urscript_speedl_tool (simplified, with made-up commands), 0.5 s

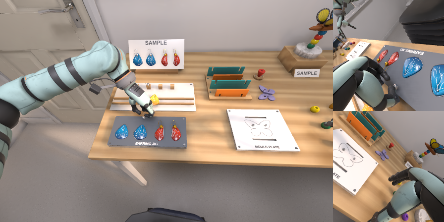R 410 334 138, 0 100 0, 15 0 99, 81, tips 13 -10 103, 18 89 104, 3 90 105. L -97 390 267, -6 99 -13, -91 0 41, 5, tips 14 -26 90, 15 -53 92, 5 -36 62. Base. Head 9 38. Camera 426, -4 81 59, 100 4 0

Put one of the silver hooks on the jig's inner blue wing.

right: speedl(in_tool([0.000, 0.000, 0.000, 0.00, 0.00, 0.00]), a=5)
right: rq_move(0)
right: set_thumb([0.000, 0.000, 0.000])
right: set_index([0.000, 0.000, 0.000])
right: set_middle([0.000, 0.000, 0.000])
left: speedl(in_tool([0.000, -0.003, 0.004, -0.06, -0.18, 0.63]), a=5)
left: rq_move(235)
left: set_thumb([0.000, 0.000, 0.000])
left: set_index([0.000, 0.000, 0.000])
left: set_middle([0.000, 0.000, 0.000])
set_base([0.000, 0.000, 0.000])
set_head([0.00, 0.00])
